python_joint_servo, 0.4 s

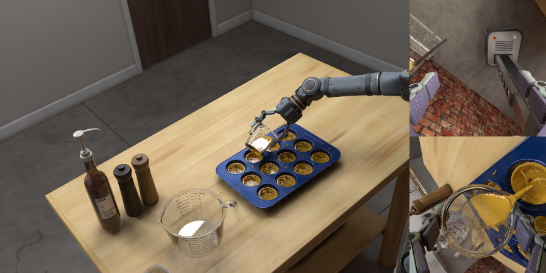R joints -11 74 71 133 -44 36, 535 -559 100, 74 33 -59, -65 10 -76, 86. L joints 25 140 126 144 -87 22, 308 301 412, 0 0 -100, 0 -100 0, 106. Torso joints 793. Camera 495 649 1117, 15 -75 -64, -99 -11 -11
right.servo_j([-0.200, 1.296, 1.232, 2.325, -0.760, 0.637])
right.gripper.move(0.086)
left.servo_j([0.443, 2.440, 2.193, 2.518, -1.518, 0.386])
left.gripper.move(0.106)
torso.move(0.793)

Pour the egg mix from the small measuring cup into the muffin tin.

right.servo_j([-0.225, 1.375, 1.320, 2.156, -0.718, 0.821])
right.gripper.move(0.076)
left.servo_j([0.446, 2.430, 2.193, 2.511, -1.523, 0.391])
